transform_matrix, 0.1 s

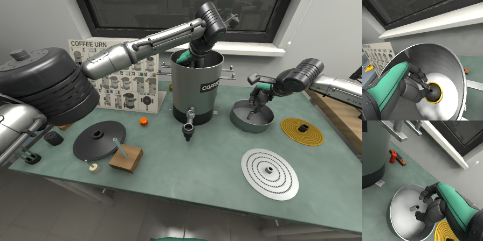R 629 -283 818, 2 -1 -100, 99 -12 2, 32, tips 15 23 124, 24 70 125, 6 70 125, -10 40 66, -21 39 60. L 689 -32 914, 10 -17 -98, -80 -60 2, 16, tips 15 -30 124, 24 -61 125, 6 -61 125, -10 -43 56, -22 -42 51. Base. Head 2 30. Camera 210 3 1168, 69 3 -72, 3 -100 -1
right matrix: 0.122 0.992 0.023 0.629 0.993 -0.122 -0.007 -0.283 -0.004 0.024 -1.000 0.818; gripper: 0.032; thumb: 0.015 0.023 0.124; index: 0.024 0.070 0.125; middle: 0.006 0.070 0.125; ring: -0.010 0.040 0.066; little: -0.021 0.039 0.060
left matrix: 0.596 -0.797 0.099 0.689 -0.780 -0.604 -0.165 -0.032 0.191 0.022 -0.981 0.914; gripper: 0.016; thumb: 0.015 -0.030 0.124; index: 0.024 -0.061 0.125; middle: 0.006 -0.061 0.125; ring: -0.010 -0.043 0.056; little: -0.022 -0.042 0.051
base: 0.000 0.000 0.000
head: 0.036 0.531

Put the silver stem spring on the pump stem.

right matrix: 0.122 0.992 0.028 0.630 0.993 -0.122 -0.008 -0.283 -0.004 0.029 -1.000 0.816; little: -0.021 0.038 0.060
left matrix: 0.596 -0.797 0.099 0.688 -0.780 -0.603 -0.166 -0.032 0.192 0.022 -0.981 0.944; gripper: 0.028; thumb: 0.015 -0.024 0.124; index: 0.024 -0.067 0.125; middle: 0.006 -0.067 0.125; ring: -0.010 -0.041 0.062; little: -0.022 -0.040 0.055
